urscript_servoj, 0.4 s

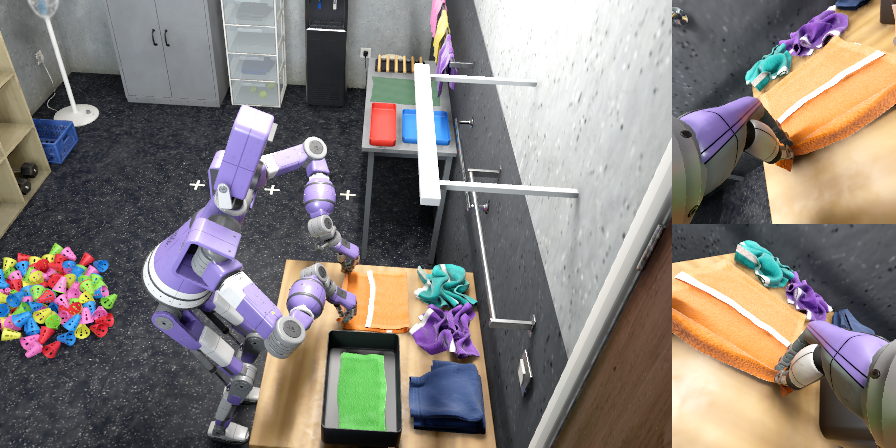R joints 89 37 -92 121 24 -83 89, 456 -57 821, 0 0 -100, 100 1 0, 0, tips 15 37 125, 21 52 126, 3 52 126, -12 47 122. L joints 115 50 -123 126 25 -65 101, 451 157 822, 0 0 -100, -100 -1 0, 0, tips 15 -38 125, 21 -53 126, 2 -49 124, -12 -47 121. Torso joints 417. Base. Camera 514 -1388 2391, -5 75 -66, 100 9 2
servoj([1.5613, 0.6433, -1.6102, 2.1058, 0.4207, -1.4501, 1.5511]) # right
rq_move(255) # right
set_thumb([0.015, 0.037, 0.125]) # right
set_index([0.021, 0.052, 0.126]) # right
set_middle([0.003, 0.052, 0.126]) # right
set_ring([-0.012, 0.047, 0.122]) # right
servoj([2.0077, 0.8797, -2.1437, 2.2077, 0.4433, -1.1372, 1.7616]) # left
rq_move(255) # left
set_thumb([0.015, -0.038, 0.125]) # left
set_index([0.021, -0.053, 0.126]) # left
set_middle([0.002, -0.049, 0.124]) # left
set_ring([-0.012, -0.047, 0.121]) # left
set_torso([0.417])
set_base([0.000, 0.000, 0.0000])

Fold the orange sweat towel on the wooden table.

servoj([1.6326, 0.6316, -1.5453, 2.0384, 0.5337, -1.4306, 1.4657]) # right
set_thumb([0.020, 0.075, 0.105]) # right
set_index([0.018, 0.030, 0.116]) # right
set_middle([0.005, 0.040, 0.120]) # right
servoj([2.1163, 0.8600, -2.1163, 2.1361, 0.6084, -1.0831, 1.6595]) # left
set_thumb([0.020, -0.078, 0.104]) # left
set_index([0.019, -0.028, 0.114]) # left
set_middle([0.005, -0.040, 0.119]) # left
